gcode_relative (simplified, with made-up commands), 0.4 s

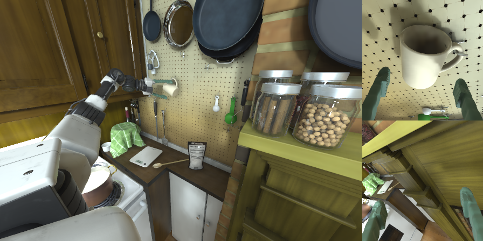R 417 -327 409, 51 80 -31, 72 -59 -37, 124. L 629 800 528, 96 -20 -20, 10 -45 89, 108. Camera 147 72 643, 59 72 -37, 77 -64 0

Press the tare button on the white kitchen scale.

T1 G91 G1 X0.0 Y0.1 Z0.0
T2 G91 G1 X-63.5 Y-15.5 Z-22.9 A4.4 B2.5 C0.8 S68.2
